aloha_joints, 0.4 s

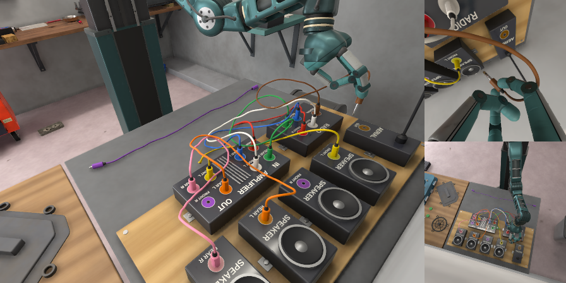R joints -21 41 72 -20 -106 -14, 679 165 172, 72 10 -69, 54 55 64, 22, tips 0 30 106, 12 7 150, -12 7 150. Torso joints 706. Base. Camera 851 -366 436, -63 48 -61, 65 76 -8
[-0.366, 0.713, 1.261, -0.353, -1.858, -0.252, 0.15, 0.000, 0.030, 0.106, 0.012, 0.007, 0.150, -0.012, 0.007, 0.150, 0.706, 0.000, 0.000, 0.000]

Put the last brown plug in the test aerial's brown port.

[-0.382, 0.733, 1.041, -0.057, -1.597, 0.002, 0.05, 0.000, 0.030, 0.106, 0.000, 0.001, 0.144, 0.001, 0.000, 0.143, 0.706, 0.000, 0.000, 0.000]
